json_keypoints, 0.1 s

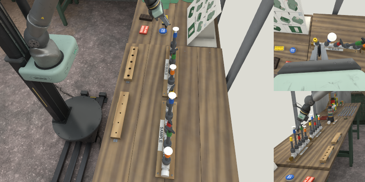R 678 202 259, 51 10 -85, 18 -98 0, 10. Camera 700 -746 959, -13 57 -81, 99 15 -5
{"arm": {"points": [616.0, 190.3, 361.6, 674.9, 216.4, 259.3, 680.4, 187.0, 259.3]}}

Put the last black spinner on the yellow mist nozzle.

{"arm": {"points": [650.1, 214.6, 352.1, 710.8, 236.8, 250.4, 714.5, 216.8, 250.3]}}
